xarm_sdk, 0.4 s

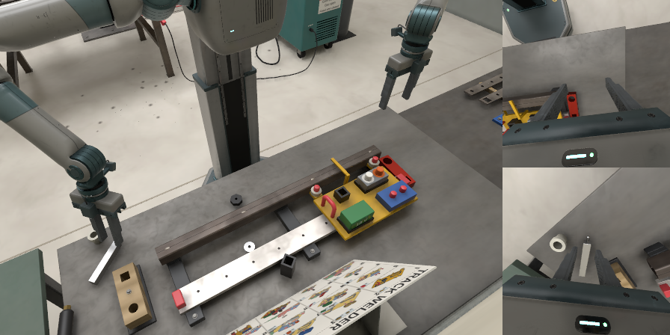R 332 -611 52, 17 -19 -97, 74 67 0, 42. L 424 360 179, 0 0 -100, 5 100 0, 90. Base. Camera 926 -448 835, -58 30 -76, 51 86 -5
right.set_servo_cartesian([332.4, -610.8, 52.3, -179.9, 14.8, 132.4])
right.set_gripper_position(280)
left.set_servo_cartesian([424.0, 359.6, 178.9, -180.0, 0.1, 177.3])
left.set_gripper_position(596)
base.move(0.0, 0.0, 0.0)

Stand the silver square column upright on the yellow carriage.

right.set_servo_cartesian([334.4, -613.2, 36.9, -179.7, 15.2, 133.0])
left.set_servo_cartesian([423.9, 359.5, 178.9, -180.0, 0.1, 177.3])
